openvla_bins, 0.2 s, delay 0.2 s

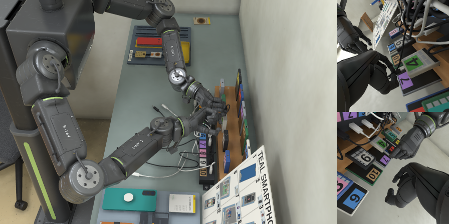R 168 45 1250, 97 25 -6, 22 -69 69, 9, tips 14 25 90, 14 55 92, 6 37 62, -8 33 55, -18 33 50. L 202 -8 1368, 98 20 10, 5 -63 78, 0, tips 14 -31 90, 17 -48 92, 6 -38 53, -9 -36 47, -18 -35 42. Base. Camera 1109, 0 -71 -71

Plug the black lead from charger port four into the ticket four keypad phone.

128 128 128 128 128 128 28 128 128 128 128 128 128 128 128 128 128 128 128 128 128 128 128 128 128 128 128 128 0 128 128 128 128 128 128 128 128 128 128 128 128 128 128 128 128 128 128
